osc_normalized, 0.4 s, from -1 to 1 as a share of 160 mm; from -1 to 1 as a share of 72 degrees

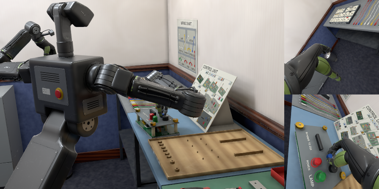R 423 -179 88, 1 0 -100, 98 19 1, 12, tips 15 32 124, 24 59 125, 7 59 125, -10 43 56, -22 42 51. L 299 501 321, 0 0 -100, -94 -35 0, 96, tips 15 12 123, 21 -106 124, 4 -106 125, -13 -107 122, -28 -104 102. Base. Camera -821 -1066 579, 75 61 -25, 62 -78 -5

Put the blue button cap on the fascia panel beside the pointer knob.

[0.000, 0.000, 0.000, 0.000, 0.000, 0.000, 0.45, -0.001, -0.134, 0.026, 0.008, 0.096, 0.012, 0.001, 0.104, 0.021, 0.002, -0.003, 0.014, -0.003, -0.006, 0.007, 0.002, -0.001, 0.000, 0.000, 0.000, 0.000, -1.00, 0.000, 0.000, 0.000, 0.000, 0.000, 0.000, 0.000, 0.000, 0.000, 0.000, 0.000, 0.000, 0.000, 0.000, 0.000, 0.000, 0.000, 0.000]
